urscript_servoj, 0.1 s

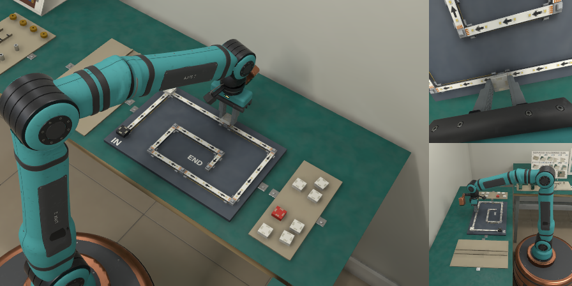R joints 28 2 108 0 69 -14, 594 -280 47, 0 0 -100, 23 97 0, 29. Camera -392 -541 1179, 60 18 -78, 36 -93 7
servoj([0.4856, 0.0426, 1.8929, 0.0031, 1.2013, -0.2501])
rq_move(187)

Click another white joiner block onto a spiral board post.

servoj([0.4866, 0.0446, 1.8970, 0.0030, 1.1954, -0.2512])
rq_move(255)
